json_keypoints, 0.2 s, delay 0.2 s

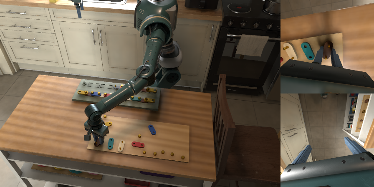R 525 -185 269, 0 0 -100, 0 100 0, 110. L 367 696 22, 0 1 -100, 84 -55 -1, 25. Base. Camera 192 1400 1043, -3 -71 -71, -100 5 0
{"right": {"points": [525.0, -184.8, 388.9, 525.1, -249.8, 268.9, 525.0, -119.8, 268.9]}, "left": {"points": [366.9, 694.5, 142.3, 385.5, 683.3, 22.1, 347.8, 708.0, 22.4]}, "base": [0.0, 0.0, 0.000]}

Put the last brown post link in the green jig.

{"left": {"points": [367.7, 689.5, 163.6, 375.6, 684.9, 43.6, 359.1, 696.3, 43.7]}, "base": [-0.2, 0.0, 0.000]}
